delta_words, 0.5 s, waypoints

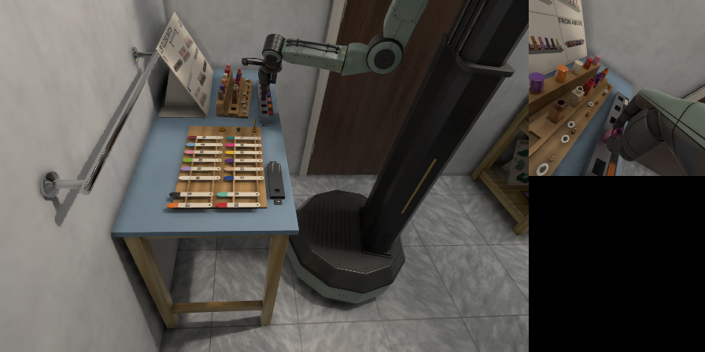R 35 589 1109, -1 100 2, 0 -2 100, 5, tips 20 40 148, 21 74 150, 8 54 76, -14 52 68. Base. Camera 1415, 4 69 72, 100 -6 0

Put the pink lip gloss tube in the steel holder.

R right 0 ccw 1 open 1t500499500i500501500m500500500r500499500 B500500500
